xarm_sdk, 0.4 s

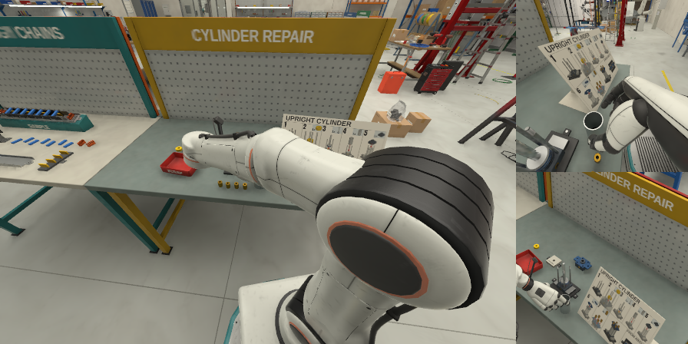R 529 61 125, 55 -16 -82, -27 -96 0, 48, tips 21 18 176, 21 114 178, 9 62 105, -14 58 92, -31 56 82. Base. Camera 22 144 589, 72 -11 -69, -16 -99 0
arm.set_servo_cartesian([529.1, 60.9, 124.9, 179.9, -35.0, -15.8])
arm.set_gripper_position(301)
arm.move_thumb(20.9, 18.3, 176.5)
arm.move_index(20.9, 114.2, 177.8)
arm.move_middle(9.0, 61.7, 104.6)
arm.move_ring(-13.8, 58.1, 91.7)
arm.move_little(-31.0, 56.4, 81.8)
base.move(0.0, 0.0, 0.0)

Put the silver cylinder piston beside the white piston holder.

arm.set_servo_cartesian([553.5, 116.5, 170.3, 179.7, -37.8, -16.9])
arm.set_gripper_position(303)
arm.move_thumb(21.0, 18.4, 176.5)
arm.move_index(21.0, 114.4, 177.8)
arm.move_middle(9.1, 61.7, 104.7)
arm.move_ring(-13.8, 57.1, 93.1)
arm.move_little(-30.4, 55.2, 85.1)
base.move(0.0, -0.1, 0.0)
